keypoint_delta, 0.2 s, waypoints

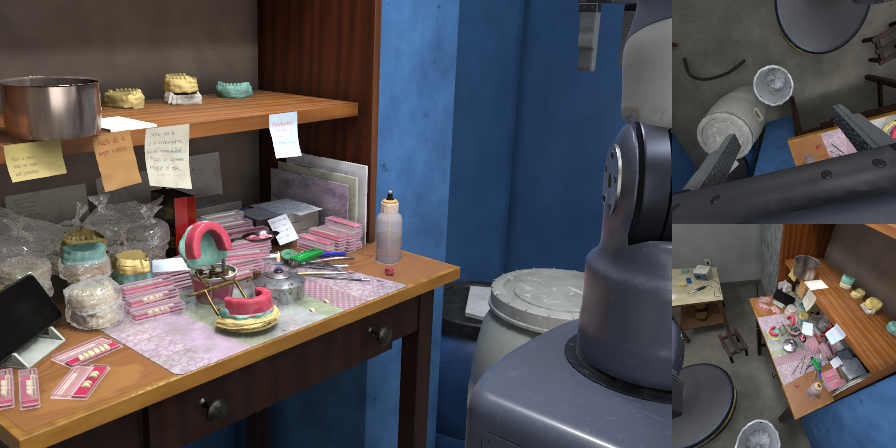R 367 69 1060, 0 100 0, -69 0 -72, 110. Camera 444, 0 28 96, 100 -1 0

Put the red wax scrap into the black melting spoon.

R491509505471501469531501531
